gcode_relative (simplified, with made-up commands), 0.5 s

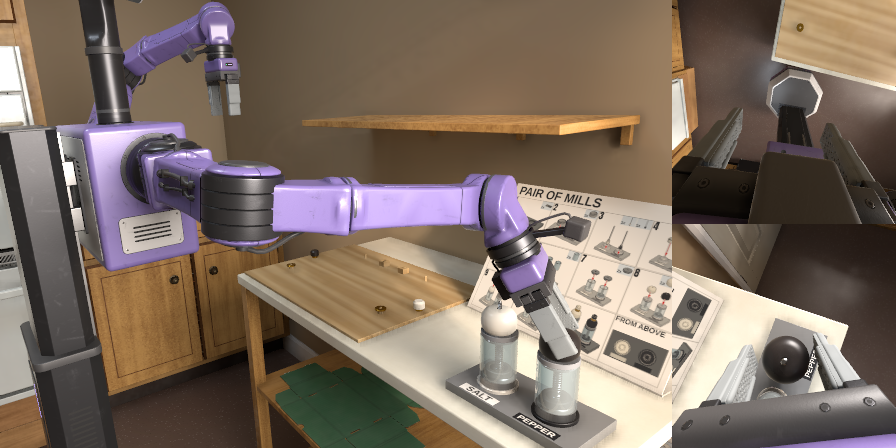R 416 -729 143, 23 -45 -86, -89 -46 0, 66. L 351 150 456, 0 0 -100, 0 -100 0, 94. Base. Camera -198 -1058 475, 57 79 -24, 80 -60 -5

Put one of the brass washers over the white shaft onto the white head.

T1 G91 G1 X1.7 Y73.8 Z39.3 A1.8 B0.9 C4.3 S66.0
